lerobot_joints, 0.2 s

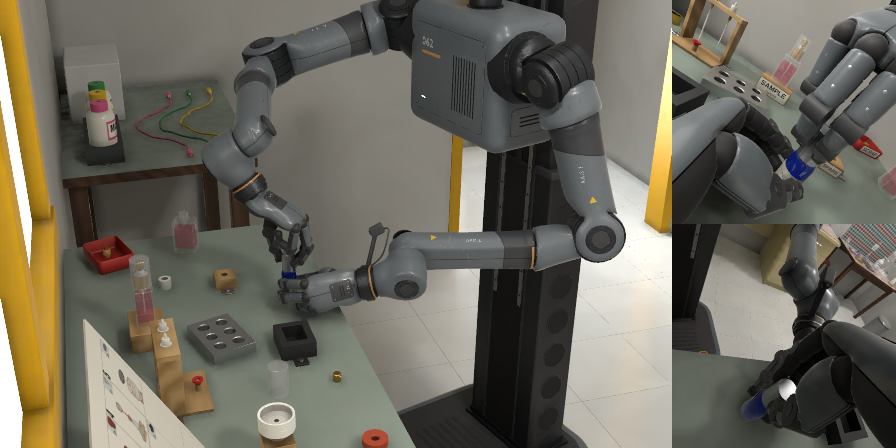R joints 68 36 -70 88 112 -75 -76, 491 14 88, 0 -2 -100, -69 73 -1, 16, tips 17 31 123, 25 64 124, 6 63 124, -13 41 58. L joints -14 21 -32 111 27 -14 61, 492 25 35, 24 -91 -33, -97 -25 -1, 19, tips 16 -25 123, 25 -62 125, 6 -61 124, -14 -43 56. Torso joints 668. Base. Camera 1180 1387 884, -45 -78 -43, -86 51 -1
{"right_j1.pos": 68.3, "right_j2.pos": 36.3, "right_j3.pos": -70.2, "right_j4.pos": 87.9, "right_j5.pos": 111.6, "right_j6.pos": -75.2, "right_j7.pos": -75.6, "right_grip.pos": 17, "right_thumb_x.pos": 16.8, "right_thumb_y.pos": 30.6, "right_thumb_z.pos": 123.1, "right_index_x.pos": 25.0, "right_index_y.pos": 63.8, "right_index_z.pos": 124.3, "right_middle_x.pos": 5.6, "right_middle_y.pos": 62.7, "right_middle_z.pos": 124.5, "right_ring_x.pos": -13.4, "right_ring_y.pos": 41.3, "right_ring_z.pos": 58.2, "left_j1.pos": -13.6, "left_j2.pos": 20.6, "left_j3.pos": -32.4, "left_j4.pos": 111.0, "left_j5.pos": 26.6, "left_j6.pos": -14.0, "left_j7.pos": 60.6, "left_grip.pos": 20, "left_thumb_x.pos": 16.3, "left_thumb_y.pos": -25.3, "left_thumb_z.pos": 123.3, "left_index_x.pos": 24.8, "left_index_y.pos": -61.5, "left_index_z.pos": 124.9, "left_middle_x.pos": 5.6, "left_middle_y.pos": -60.6, "left_middle_z.pos": 124.2, "left_ring_x.pos": -13.6, "left_ring_y.pos": -42.9, "left_ring_z.pos": 56.3, "t1.pos": 667.9, "forward.pos": 0.0, "left.pos": 0.0, "turn_left.pos": 0.0}

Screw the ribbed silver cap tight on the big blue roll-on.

{"right_j1.pos": 65.8, "right_j2.pos": 44.8, "right_j3.pos": -72.4, "right_j4.pos": 100.2, "right_j5.pos": 104.2, "right_j6.pos": -58.0, "right_j7.pos": -51.1, "right_grip.pos": 1, "right_thumb_x.pos": 18.8, "right_thumb_y.pos": 49.3, "right_thumb_z.pos": 117.1, "right_index_x.pos": 24.0, "right_index_y.pos": 54.8, "right_index_z.pos": 121.2, "right_middle_x.pos": 5.6, "right_middle_y.pos": 52.7, "right_middle_z.pos": 120.5, "right_ring_x.pos": -13.4, "right_ring_y.pos": 42.3, "right_ring_z.pos": 56.2, "left_j1.pos": -13.5, "left_j2.pos": 20.5, "left_j3.pos": -32.4, "left_j4.pos": 110.8, "left_j5.pos": 26.7, "left_j6.pos": -13.9, "left_j7.pos": 60.5, "left_grip.pos": 4, "left_thumb_x.pos": 23.0, "left_thumb_y.pos": -70.4, "left_thumb_z.pos": 101.3, "left_index_x.pos": 22.3, "left_index_y.pos": -33.0, "left_index_z.pos": 110.7, "left_middle_x.pos": 5.6, "left_middle_y.pos": -41.4, "left_middle_z.pos": 115.2, "left_ring_x.pos": -13.5, "left_ring_y.pos": -43.0, "left_ring_z.pos": 56.4, "t1.pos": 667.8, "forward.pos": 0.0, "left.pos": 0.0, "turn_left.pos": 0.0}
